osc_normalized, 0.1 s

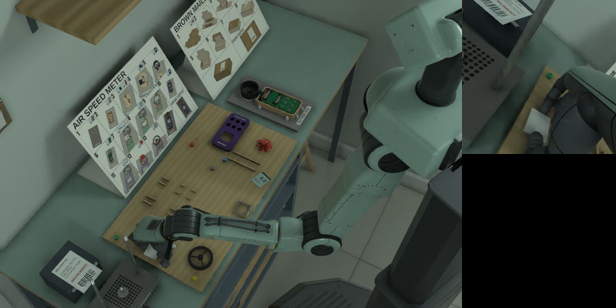R 452 407 791, -1 0 -100, 91 41 -1, 19, tips 23 29 129, 23 83 130, 8 52 84, -14 48 75. Base. Camera -284 667 2288, 47 -35 -81, -61 -79 -1

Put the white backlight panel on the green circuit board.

[0.010, -0.033, 0.074, 0.000, 0.000, -0.021, 0.92, 0.000, 0.000, 0.000, 0.000, 0.000, 0.000, 0.000, 0.000, -0.008, 0.000, 0.000, 0.000, 0.000, 0.000, 0.000]
